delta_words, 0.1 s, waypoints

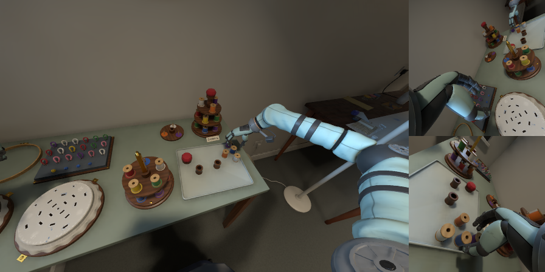R 181 456 412, 0 100 0, -98 0 18, 40, tips 12 12 105, 20 66 105, 5 65 105. L -390 247 134, 1 100 0, -27 0 -96, 39, tips 12 -13 104, 20 -65 105, 5 -65 105. Base. Head -20 31. Camera 519, 6 71 70, 100 -9 0

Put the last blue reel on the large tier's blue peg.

R left 1 open 1t500499500i500500501m500500500 L left 1 tipaway 0 open 1t500500500i500499500m500500500 B500499500 E502500
